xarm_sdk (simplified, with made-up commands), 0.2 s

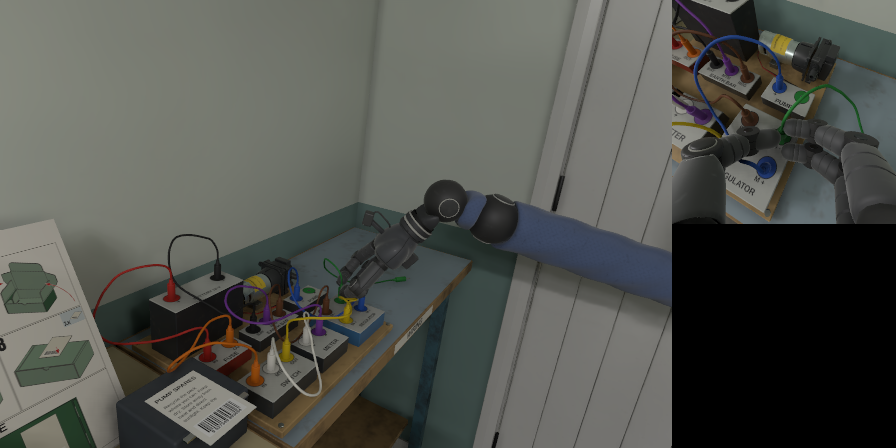R 822 -252 887, 63 1 -78, 2 -100 0, 2, tips 0 -16 160, 15 9 160, -15 8 158. Base. Camera 742 553 1304, 13 -94 -33, -98 -16 8
arm.set_servo_cartesian([822.1, -251.9, 886.8, -179.9, -39.0, 0.9])
arm.set_gripper_position(9)
arm.move_thumb(0.0, -15.7, 159.6)
arm.move_index(15.2, 8.7, 159.9)
arm.move_middle(-15.2, 8.2, 158.1)
base.move(0.0, 0.0, 0.0)

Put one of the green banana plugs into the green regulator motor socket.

arm.set_servo_cartesian([821.1, -251.6, 885.1, -180.1, -30.7, 1.0])
arm.set_gripper_position(0)
arm.move_thumb(0.0, -9.9, 156.1)
arm.move_index(15.2, 3.4, 158.1)
arm.move_middle(-15.2, 8.1, 158.2)
base.move(0.1, 0.1, 0.0)
